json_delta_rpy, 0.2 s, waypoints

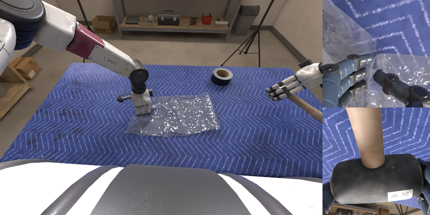R 625 -495 154, 32 22 -92, -58 81 -1, 103, tips 0 -60 146, 23 60 147, 0 61 147, -23 61 147. L 549 121 35, 0 0 -100, 95 32 0, 5, tips 0 4 138, 23 -12 144, 0 -19 144, -23 -20 144. Camera 152 4 579, 61 4 -79, 6 -100 0

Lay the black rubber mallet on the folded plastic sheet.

{"right": {"position": {"x": -5.2, "y": 44.9, "z": 2.4}, "rotation": {"roll": 0.3, "pitch": 0.5, "yaw": 7.2}, "grip": 0.70, "thumb": {"thumb_x": 0.0, "thumb_y": 17.7, "thumb_z": 1.3}, "index": {"index_x": 0.0, "index_y": -11.2, "index_z": 0.8}, "middle": {"middle_x": 0.0, "middle_y": -10.6, "middle_z": 1.7}, "ring": {"ring_x": 0.0, "ring_y": -10.4, "ring_z": 1.8}}, "left": {"position": {"x": -1.3, "y": -20.8, "z": 15.3}, "rotation": {"roll": 0.0, "pitch": 0.0, "yaw": -2.0}, "grip": 0.00, "thumb": {"thumb_x": 0.0, "thumb_y": -4.4, "thumb_z": -0.5}, "index": {"index_x": 0.0, "index_y": 5.0, "index_z": -0.4}, "middle": {"middle_x": 0.0, "middle_y": 4.1, "middle_z": -0.3}, "ring": {"ring_x": 0.0, "ring_y": 3.7, "ring_z": -0.3}}}
